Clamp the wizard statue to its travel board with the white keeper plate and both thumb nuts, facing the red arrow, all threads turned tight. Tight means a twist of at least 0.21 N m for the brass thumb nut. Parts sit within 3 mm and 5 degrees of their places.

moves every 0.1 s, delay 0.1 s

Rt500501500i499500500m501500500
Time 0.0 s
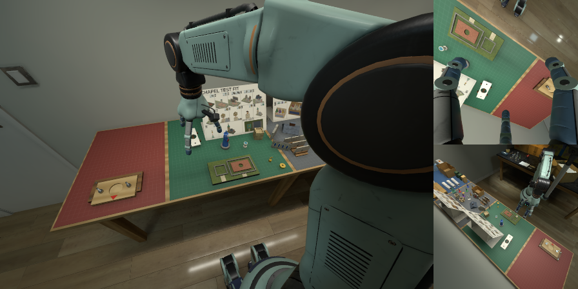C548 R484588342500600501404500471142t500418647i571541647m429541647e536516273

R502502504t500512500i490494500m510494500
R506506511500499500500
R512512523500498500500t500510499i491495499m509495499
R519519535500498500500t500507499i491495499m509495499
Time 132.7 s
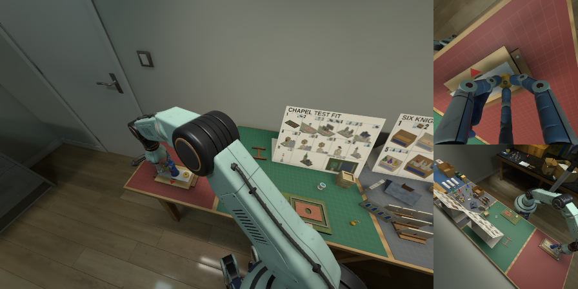C548 R435649349500600501486499599018t500483646i515508647m486509646e497553298

R500500499499533500500
R500498499500487500500m498498501
R500497499500454500500m498497500
R500497500499443500500m500499500
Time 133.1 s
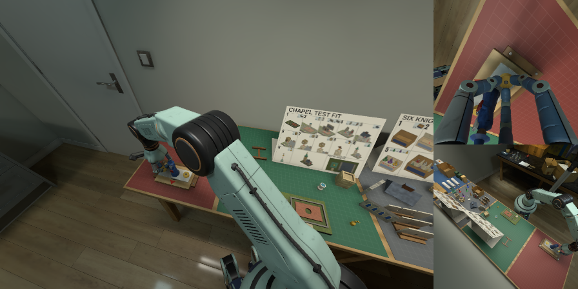C548 R435649348500600500503500600018t500484646i515508647m485508647e497553297

R500500501499441500500
R500503501499442501500m501501500
R500505500500468501500
R500506500500515500500
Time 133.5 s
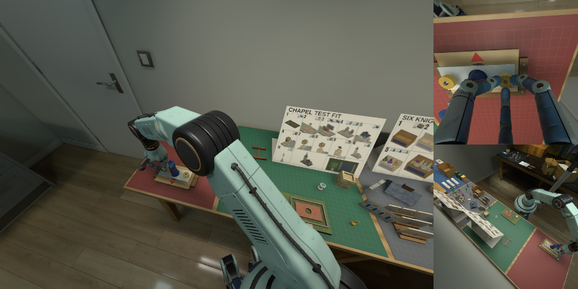C548 R435649348500600500428500569017t500484646i515508647m485508647e497553297

R500506499500548499500
R500506499500558499500
R500505499500560500500t500499501
R499503499500560500500
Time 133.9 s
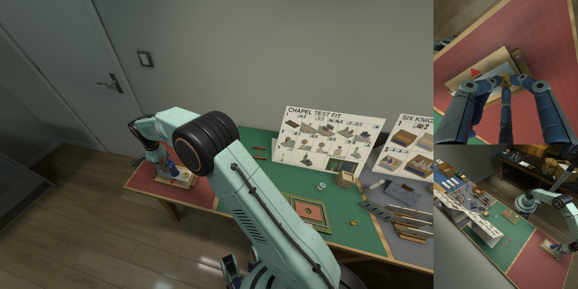C548 R435649349500600500485500599017t500484646i515508647m486509646e497553298

R499501499m498499501
R499498499499486500500i499500500
R500497499499453500500
R500498500500443500500
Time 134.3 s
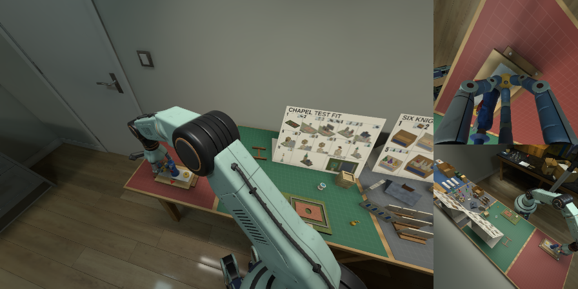C548 R435648348500600500502500600018t500483647i515508647m484508647e497553297

R500500500500442501500m501500500
R500503500499441501500
R500505500500467500500
R500506500500514500500
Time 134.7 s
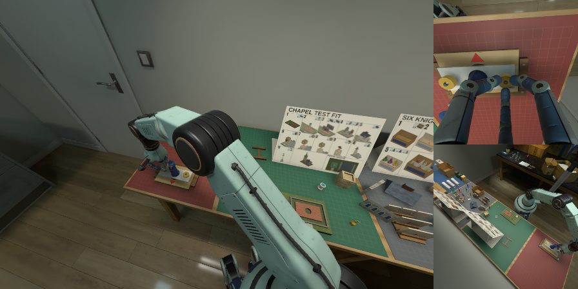C548 R435649348500600500428500569018t500483647i514508647m485507647e497553297

R500507500500548499500m501502500
R500507499500558499500t500500499i500501500
R500505499500559500500
R500503499499561500500i500502500
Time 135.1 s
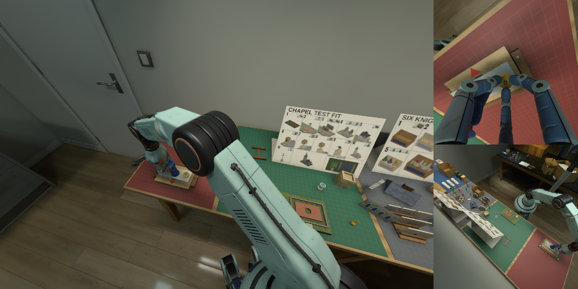C548 R435649349500600501486499599017t500483647i515507646m486509646e497553298

R500501500499533499500
R500498500500485500500m499498500
R500497499500454501500
R500497499499443500500m499499500
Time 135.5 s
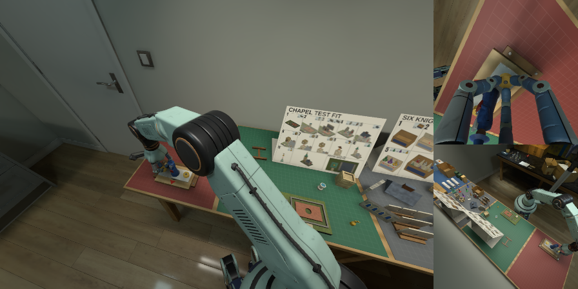C548 R435649348500600500502500600018t500483646i514509646m485509647e497553297

R500500500499441500500m500499500
R499503501500440500500i500499500
R500505500500467500500
R500506499500516500500m500501500
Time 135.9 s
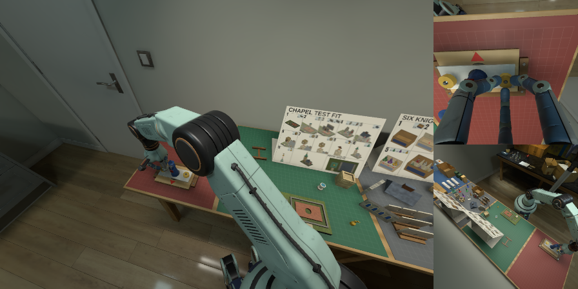C548 R435649348500600500427500569017t500483646i515509646m485506646e497553297

R500507499500548500500m501502501
R500507499500558500500
R500505499499561500500i499500500m498500502
R499504499499560500500t500503499i495497498m501498500
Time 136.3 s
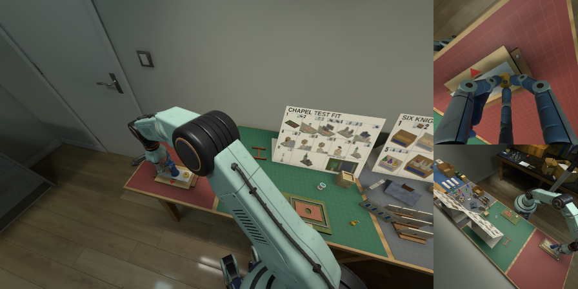C548 R435649349500600501486499599016t500483646i515508646m488509645e497553297

R499501499499533499500t500506498i492495496m504495498
R500498498499485500500t500500501i501501501m497499502
R500497499500454501500t500498501
R501497499500443501500t500497501m496502502
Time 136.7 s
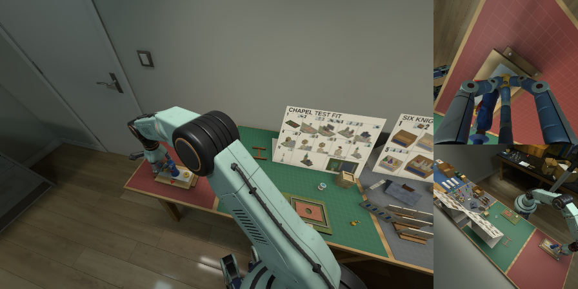C548 R435649348500600500502500600013t500485646i513508646m488507645e497553297

R500500500499441500500i501500500
R499503501499441500500
R500505501500468500500
R500507500500516500500
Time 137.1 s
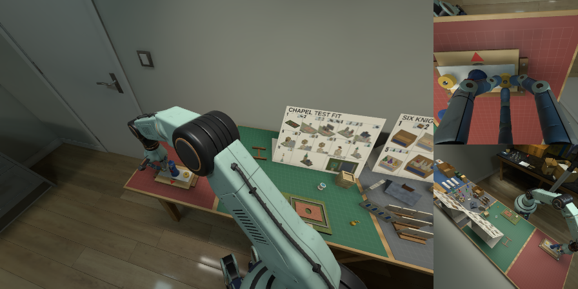C548 R435649348500600500427500569017t500483646i514508647m485507646e497553297

R500507499500548500500
R500507499500558499500m499501502
R500506498500560499500m498501502
R500504498500560500500m497501503
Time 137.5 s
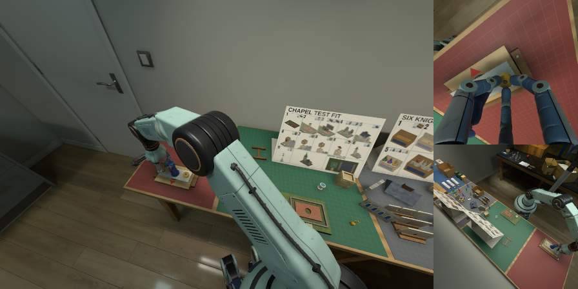C548 R435649349500600501485499599016t500483646i514508647m488508645e496553298

R499501499499533500500
R499499499499485500500m496500503
R500498499499454500500m496499502
R500499500499443501500m497500501
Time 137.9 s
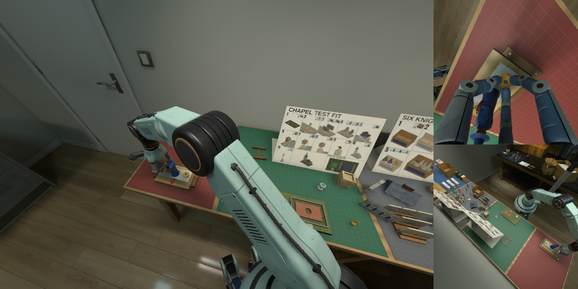C548 R435648348500600500502500600017t500483646i515508647m485508647e497553297

R500500501500455501500
R500500500500479500500m501500499
R500500499500495500500
R500500500
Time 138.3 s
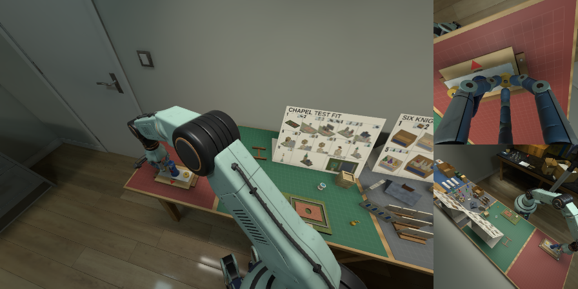C548 R435648348500600500452500588018t500483646i515508647m484508647e497553297

hold
R500501500500487500500
R500503499500463500500
R500505499500474500500
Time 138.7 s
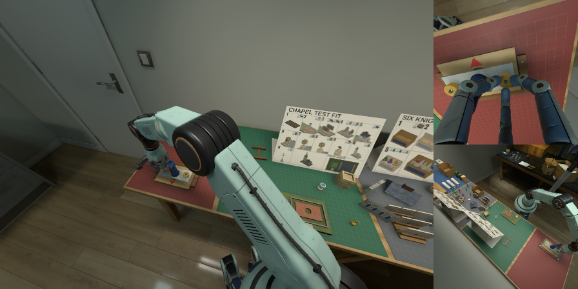C548 R435649348500600500439500579018t500483646i515508647m485508647e497553297

R500506500500516500500
R500507500500548500500m501501500
R500506499499558499500
R500505499499560499500
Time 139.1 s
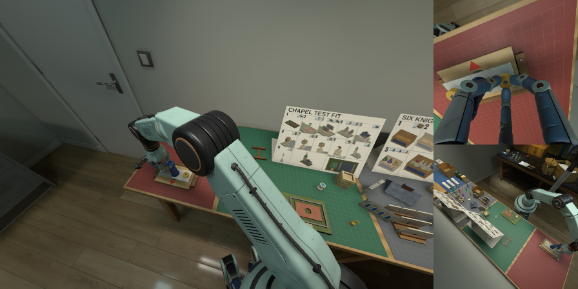C548 R435649348500600501464499593017t500483646i515508647m486509646e497553297

R500503499500560499500i499501500
R500501499500534500500m499498501
R500498499499485500500
R500497499499454500500i499501500
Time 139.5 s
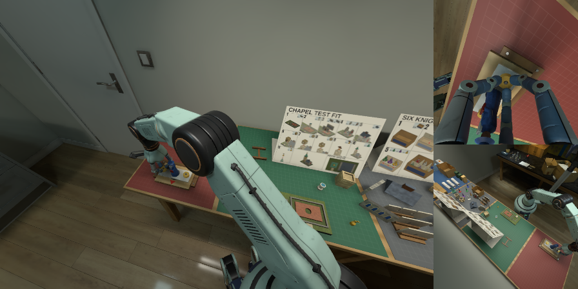C548 R435649348500600500521500598018t500483646i515508647m486510647e497553297

R500498500500443501500
R500500500500442501500
R500502500500440500500i500499500
R500505500500467500500m500501499
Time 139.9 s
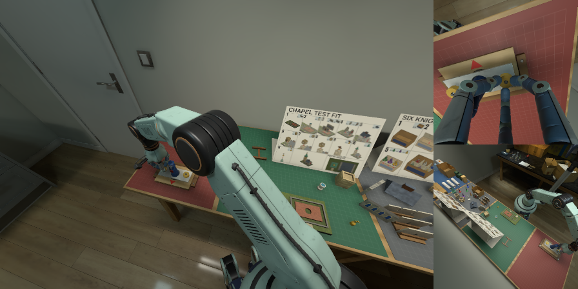C548 R435649348500600500441500580017t500483646i514509647m485508647e497553297

R500507500500515500500m501502500
R499508500499548500500
R499507499499557499500m500502502
R500506499499560499500i500501500m498502502
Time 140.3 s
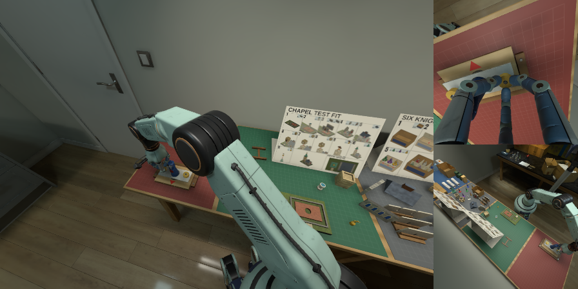C548 R434649349500600500464499593016t500483646i514507646m487508645e497553298

R500504499500560500500
R500501499500533500500m497501503
R500498499499486500500i500501500m496500503
R500498499499454500500
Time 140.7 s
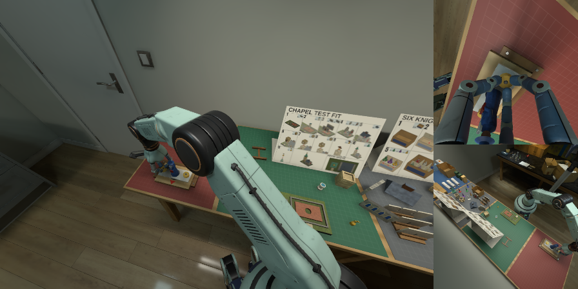C548 R435649348500600500521500598017t500483646i514508646m488510646e497553297

R500499500500443501500m496500502
R500500500500442501500m498500501
R500502500499441500500m500500499
R500505500m502499498
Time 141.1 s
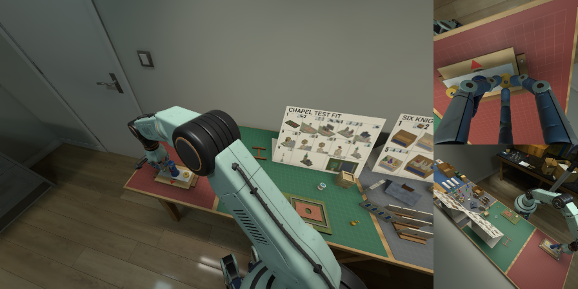C548 R435649348500600500440500580019t500483646i514509646m484509648e497552297

R500507500500515500500
R500506500500548500500
R500506499500559499500
R500505499500561499500
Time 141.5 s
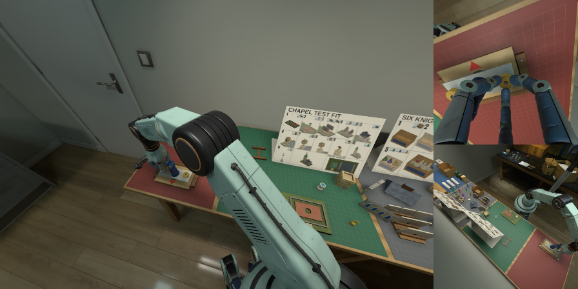C548 R435650348500600500464500593018t500483646i515508646m485509646e497553298

R500503499500560499500
R500500499500533500500i499501501
R500497500500487500500m501499501
R500496500499454500500
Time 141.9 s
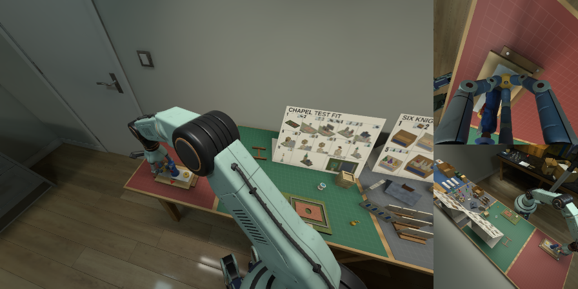C548 R435649348500600500521500598018t500483646i515509647m485509646e497553297

R499498500499442500500
R500501500500442501500
R500503500500442501500m500500499
R500505500500467500500
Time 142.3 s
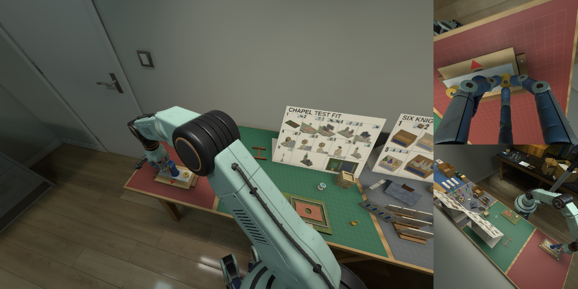C548 R435649348500600500440500580017t500483646i514509647m486507647e497553297

R499507500500516499500
R499507499500548500500m499503501
R500507499500558500500i500500499
R500505499499560500500
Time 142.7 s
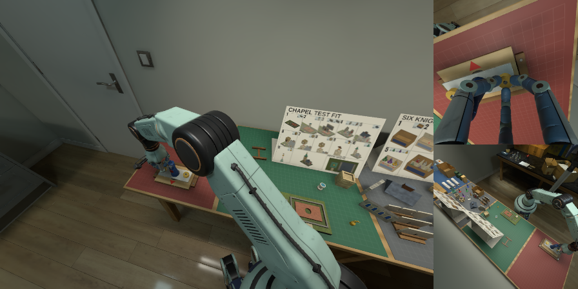C548 R435649348500600501464499593016t500483646i515509647m488508645e497553297

R500503499499560500500m496502503
R500501499499534499500
R500498499499485500500m495500503
R500497499500454500500m494500503
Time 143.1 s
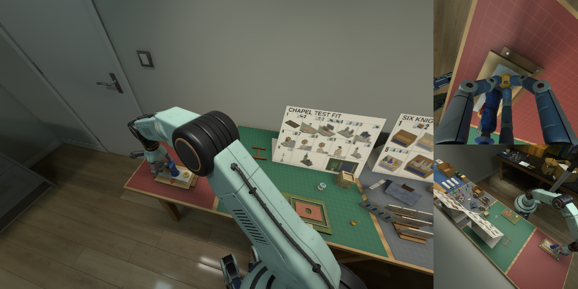C548 R435649348500600500520500598017t500483646i515509646m488510646e497553297

R500498500500444501500
R500501500499441501500m500499500
R500503501499441500500m502499499
R500505500500469500500
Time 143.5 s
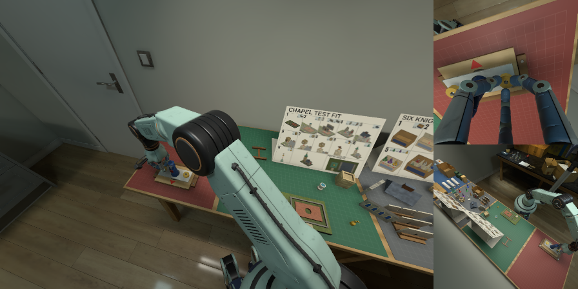C548 R435649348500600499440500580019t500483646i515509646m483509648e497553297

R500506500500515500500
R500506499500547500500m502500499
R500506499500559499500
R500505499500561499500i500500501m501499500
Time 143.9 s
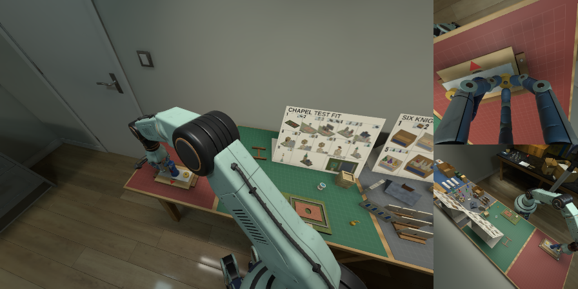C548 R435650348500600500463500593018t500483646i515508646m485509646e497553298

R500503499500561499500i499500501
R500500499500533500500m501498500
R499498499500486500500t500500501
R500497500499454500500
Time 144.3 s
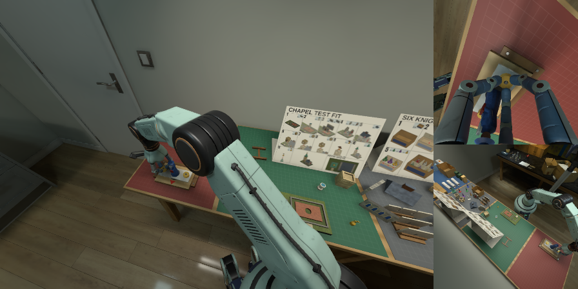C548 R435649348500600500521500598018t500483646i515508647m485509647e497553297

R500497500499443500500
R500500500500440500500
R500503500500441501500
R500505500t500500499m500501500
